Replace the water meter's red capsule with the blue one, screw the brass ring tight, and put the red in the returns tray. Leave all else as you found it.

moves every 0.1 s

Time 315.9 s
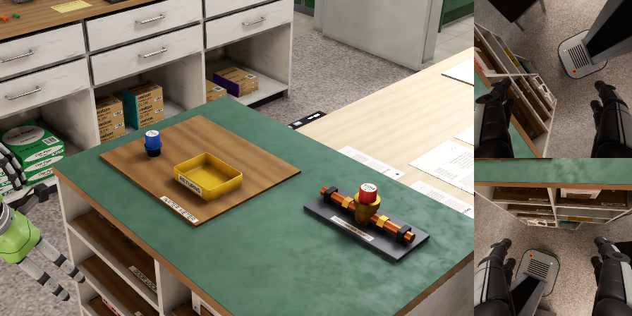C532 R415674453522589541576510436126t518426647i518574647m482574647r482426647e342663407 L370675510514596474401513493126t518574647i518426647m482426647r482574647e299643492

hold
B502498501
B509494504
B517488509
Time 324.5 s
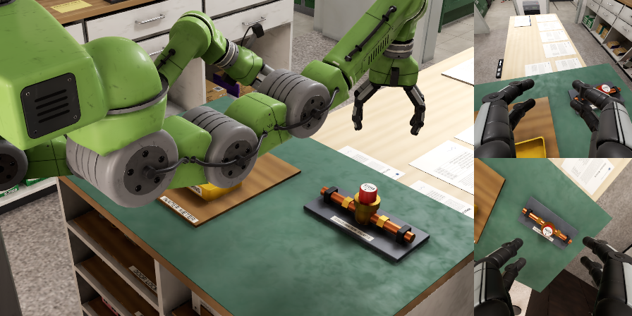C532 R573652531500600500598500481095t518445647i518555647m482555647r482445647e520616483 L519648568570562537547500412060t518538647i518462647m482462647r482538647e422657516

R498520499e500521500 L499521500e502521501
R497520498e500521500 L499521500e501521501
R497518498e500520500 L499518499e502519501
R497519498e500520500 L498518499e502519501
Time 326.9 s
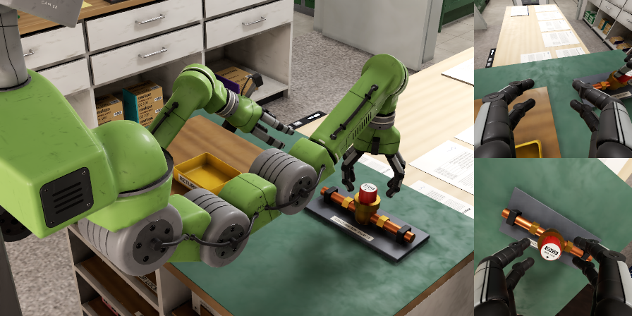C532 R569690531500600500596500471066t518457647i518539647m482539647r482461647e516655481 L519675568570562537547500412060t518538647i518462647m482462647r482538647e423685516

R495525498500507500500t500506500i500488500m500488500r500512500
R497518498500505500500t500509500i500495500m500495500r500506500
R498509498500503500500t500512500i500495500m500495500r500505500
R497503499t500506499i500497499
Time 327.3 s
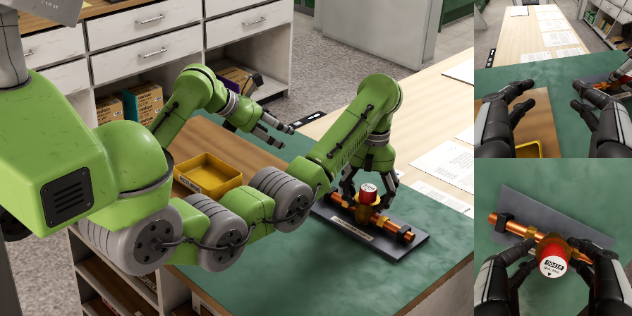C532 R568698530500600500593500464048t518467647i518530647m482530647r482471647e515662481 L520675568570562537547500412060t518538647i518462647m482462647r482538647e423685516

Rt500508497i500483495m500483495r500517495
Rt500518493i500466486m500466486r500533486
Rt500529488i500453475m500454475r500545475
Rr500545475
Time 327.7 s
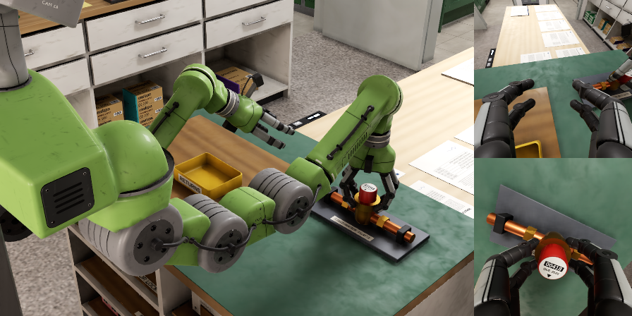C532 R568699530500600500593500463038t519473645i518527645m482525645r482474646e515663481 L520675568570562537547500412060t518538647i518462647m482462647r482538647e423685516

Ri500455477m500457477
Rt499525490i500457478m500459479r500543478
Rt499524491i500458479m500460480r500542479
Rt499523491i500459480m500461480r500541479
hold
R497497500500494500500
R498497500500486500500
R498497500500470500500
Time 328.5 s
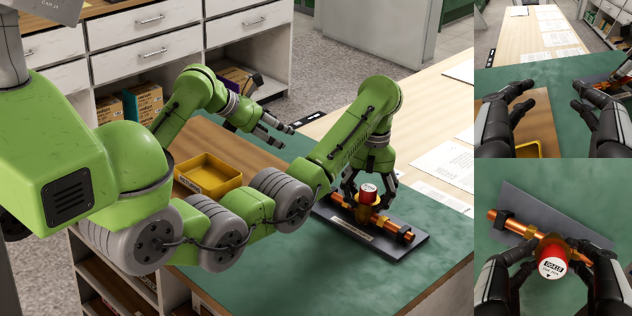C532 R568699530500600500596500472038t519473645i518527645m482525645r482474646e515662481 L520675568570562537547500412060t518538647i518462647m482462647r482538647e423685516

R498497500500452500500
R497497500500443500500
R497497500500440500500
R497497500500440500500
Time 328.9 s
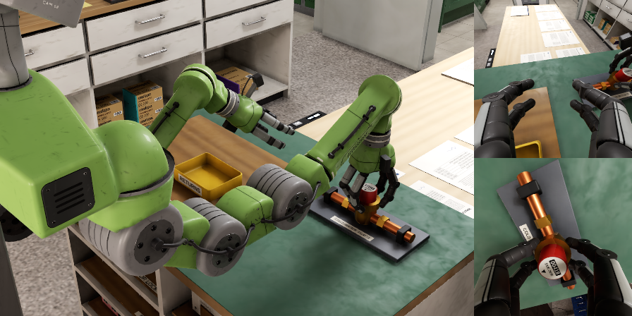C532 R568698530500600499587500549038t519473645i518527645m482525645r482474646e514660480 L520675568570562537547500412060t518538647i518462647m482462647r482538647e423685516

R497497499500440500500
R497497499500440500500
R496497499500440500500
R496497499500440500500
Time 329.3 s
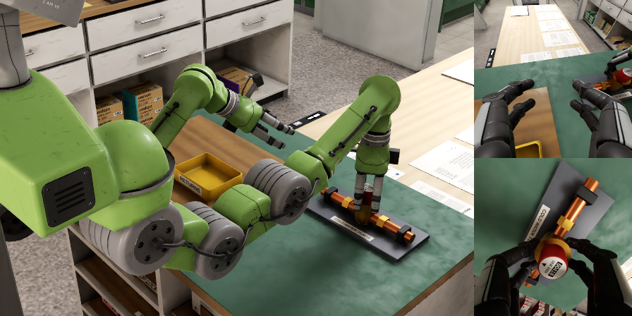C532 R568698531500600500516500599038t519473645i518527645m482525646r482474646e513657479 L520675568570562537547500412060t518538647i518462647m482462647r482538647e423685516

R496497499500441500500
R496497498500441500500
R497497498500440500500t499523492m501461481r501540480
R497497498500440500500
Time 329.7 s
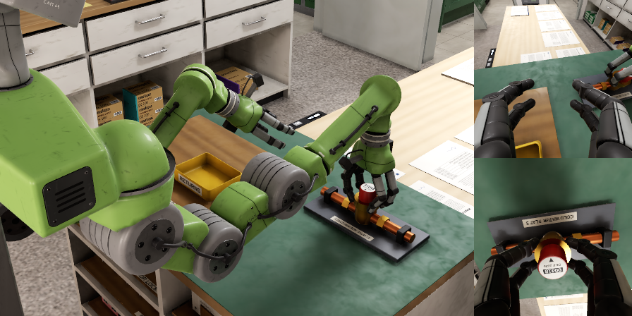C532 R568698531500600500433500574038t519473645i518527645m482525645r482474646e513653478 L520675568570562537547500412060t518538647i518462647m482462647r482538647e423685516

R497497498500440500500
R497498498500441500500e501495501
R498497498500440500500i501460481m501462481e500499502
R498497498500440500500e501500501
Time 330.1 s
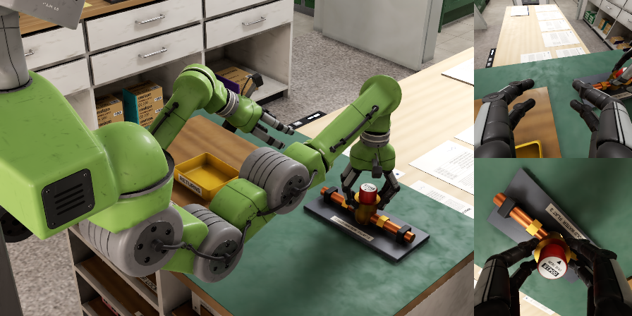C532 R568698531500600500400500494038t519472645i518526645m482525646r482474646e512650478 L519675568570562537547500412060t518538647i518462647m482462647r482538647e423686516

R498497498500441500500e501499501
R498496498500441500500e500498501
R499496498500440499500e501498501
R499495498500440499500e501498501
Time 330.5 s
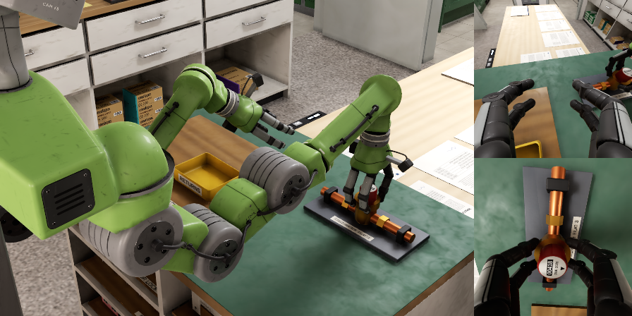C532 R568698531500600500443500418038t519472645i518526645m482525645r482474646e512650478 L520675568570562537547500412060t518538647i518462647m482462647r482538647e423686516

R499495498500440500500e502497501
R499494499500440500500e503496501
R499494499500441500500i501461481m501463482r501540480e502497501
R499494499500441500500e502497501
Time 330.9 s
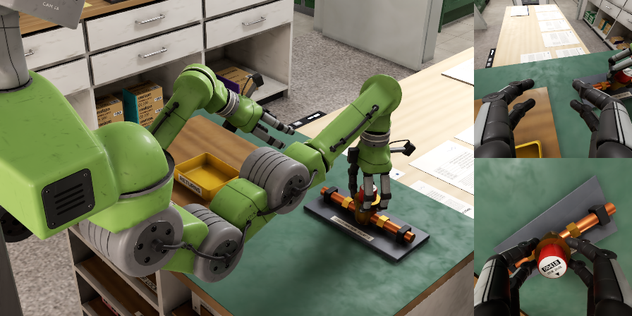C532 R568698530500600500528500404038t519472645i518526646m482525646r482474646e512650478 L520675568570562537547500412060t518538647i518462647m482462647r482538647e423686516

R499494499501441500500e503495501
R498494499501441500500e502495501
R498494500500441499500
R498494500500458499500
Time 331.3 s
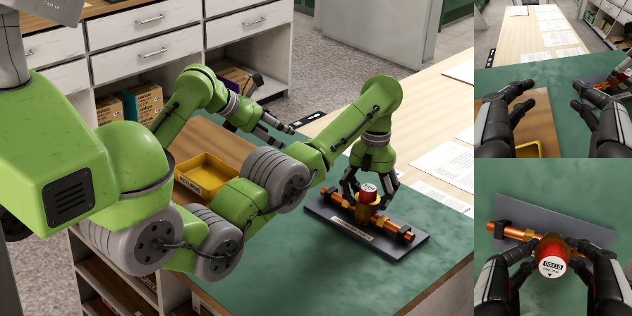C532 R568698530500600500592500461038t519472645i518526646m482525646r482474646e512649478 L520675568570562537547500412060t518538647i518462647m482462647r482538647e423685516

R497494500500482500500e501485500 Le501501501
Rt499522492i501461482m501463483r501539481
Ri501461482m501463483r501539481
Rt499520493i501464484m501466485r501536484
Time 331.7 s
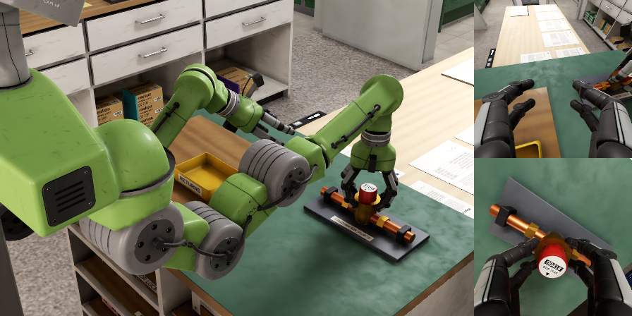C532 R568698530500600500597500477038t519472645i518527646m482525646r482474646e512646478 L520675568570562537547500412060t518538647i518462647m482462647r482538647e423686516

Rt500509498i500483495m500484495r500517495
Rt500499500i500499500m500499500r500500501
Ri500501500m500501500r500499500
Rt500499499i500501499m500501499r500499499
R498498499500501500500t500498500i500501499m500501499r500499499
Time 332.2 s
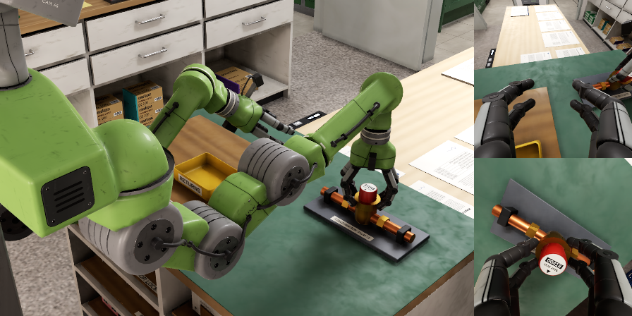C532 R568696530500600500597500477044t519471645i518530646m482529647r482471647e512645478 L520675568570561537547500412060t518538647i518462647m482462647r482538647e423686516

R498500499t500496500i500502499m500502499r500498499
R498500499500505500500t500495501i500504500m500506500r500494500e501506502
R498500499500512500500t500497501i500505501m500507501e502510503 Le501499500
R498501499500528500500m500505501
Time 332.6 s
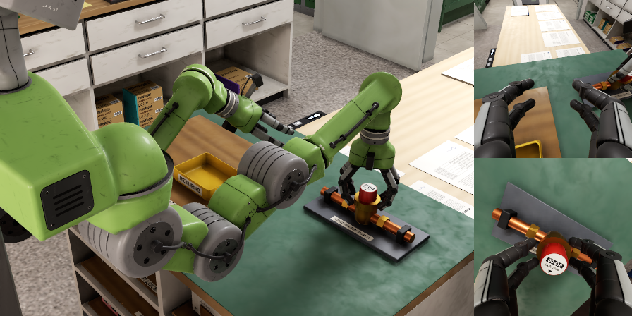C532 R568697531500600500595500468052t519466646i518534646m482534646r482467646e512648478 L519675568570562537547500412060t518538647i518462647m482462647r482538647e424686516

R499500499500546500500t500499501i500501501m500502501
R498501499500556501500
R499500499500559500500m500499500
R499500499500559500500
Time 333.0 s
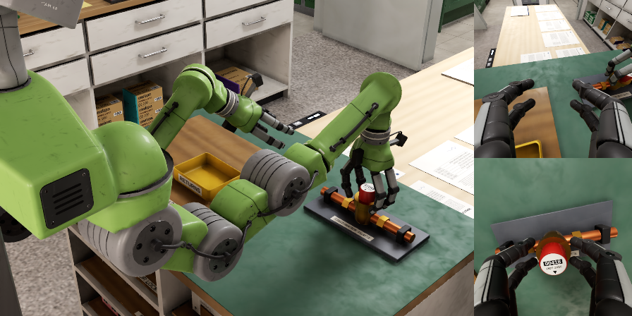C532 R568697531500600500545500411054t519465647i518535647m482536647r482465646e513653479 L519675568570562537547500412060t518538647i518462647m482462647r482538647e423685516

R498500499500559500500
R499499499500559500500
R498500499500559500500
R498500499500560500500e501501502 Le501501501
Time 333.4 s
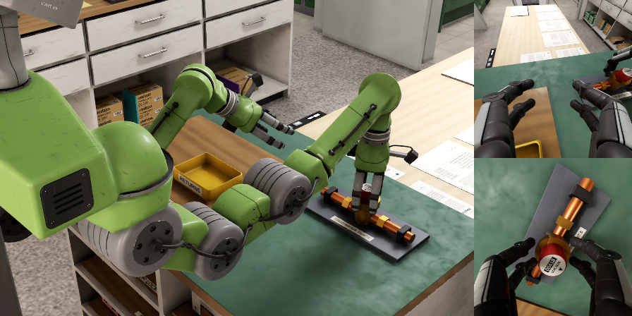C532 R568697530500600500458500409054t519465647i518535647m482535647r482465646e514657479 L519675568570562537547500412060t518538647i518462647m482462647r482538647e423685516

R499499499500559500500
R499499499500559500500e502501502
R498500499500559500500e501499501 Le501501501
R498499500500559500500
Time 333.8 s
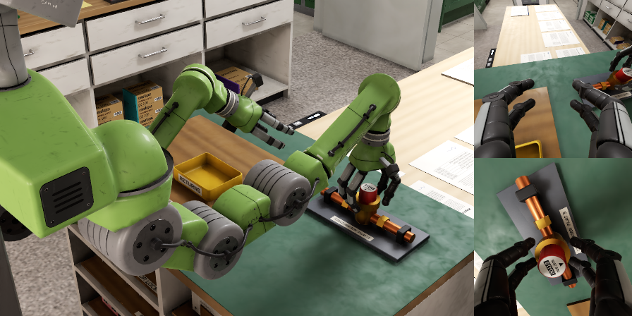C532 R568697530500600500403500476054t519465647i518535647m482535647r482465646e514658479 L520675568570562537547500412060t518538647i518462647m482462647r482538647e424686516

R499499500500560500500
R499499499500559500500
R499499499500559500500
R498500499500560500500
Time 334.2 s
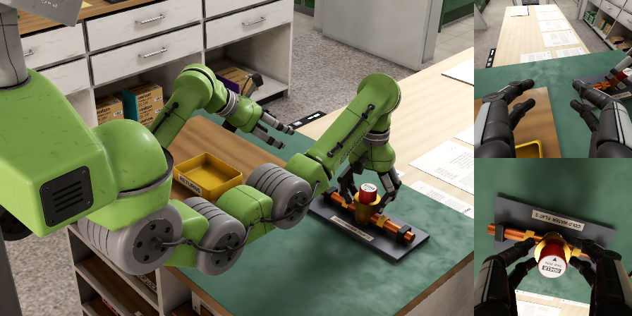C532 R568698531500600500420500561054t519465647i518535647m482535647r482465646e515660480 L520675568570562537547500412060t518538647i518462647m482462647r482538647e424686516

R498499499500560500500
R498499498500559500500
R499499498500559500500
R499500499500559500500
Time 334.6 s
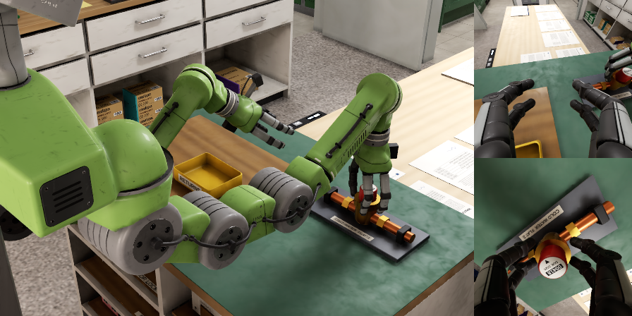C532 R568698530500600499498501600054t519465647i518535647m482535647r482465646e515663481 L519675568570562537547500412060t518538647i518462647m482462647r482538647e424686516

R498499499501559500500
R498499498500559500500
R498499498500559500500
R498499499500559500500
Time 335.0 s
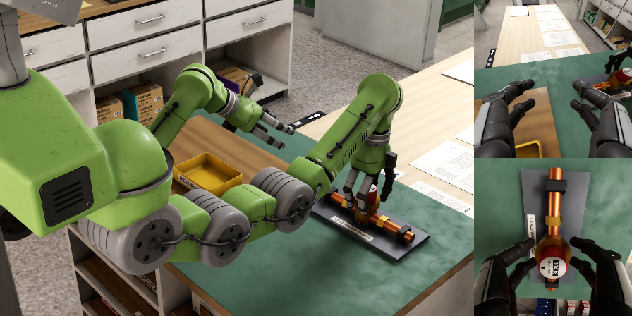C532 R568698531500600500577500564054t519465647i518535647m482535647r482465646e516663481 L519675568570562537547500412060t518538647i518462647m482462647r482538647e424686516

R498499499500559500500
R498499499500560500500
R498499498500559499500
R498499498500541499500
